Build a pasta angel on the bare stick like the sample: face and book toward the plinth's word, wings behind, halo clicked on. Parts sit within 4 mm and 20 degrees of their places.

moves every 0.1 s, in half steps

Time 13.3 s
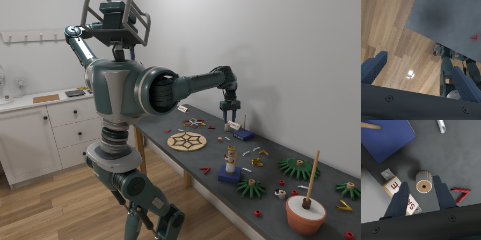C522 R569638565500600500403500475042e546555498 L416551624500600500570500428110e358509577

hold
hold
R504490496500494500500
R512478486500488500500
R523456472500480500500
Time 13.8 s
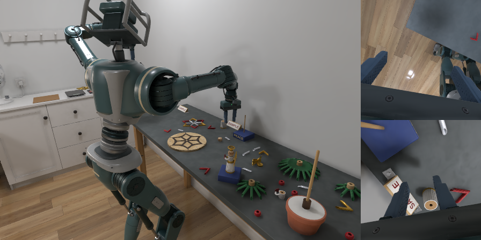C522 R570636563500600500404500471042e547554497 L416551624500600500570500428110e358509577

R532440461500472500500
R538428453500466500500
R539424451500462500500
R539426451500464500500
R535434455499468501500
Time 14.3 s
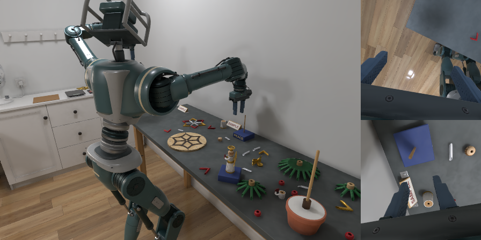C522 R579618552500600501417501444042e553544484 L416551624500600500570500428110e358509577

R526450467499476501500
R517468481500484500500
R507486490500492500500
R503494497
hold
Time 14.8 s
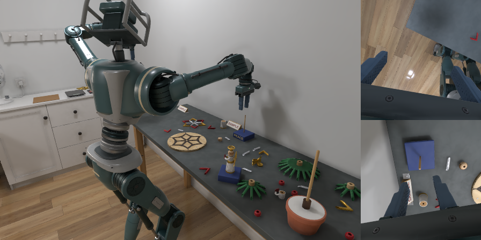C522 R584610547500600500425500434042e554541479 L416551624500600500570500428110e358509577

hold
hold
hold
B499501504
B497501517
B494502535
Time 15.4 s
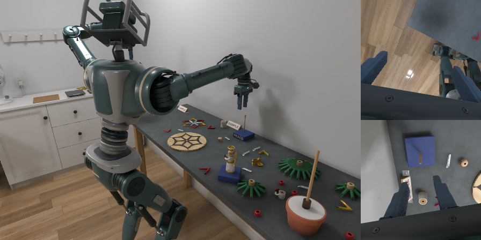C522 R581610551500600500427500432042e553541481 L411551623500600500572500431110e356509576

B491503552
B489504562
B488504566
B488503563
B490503554
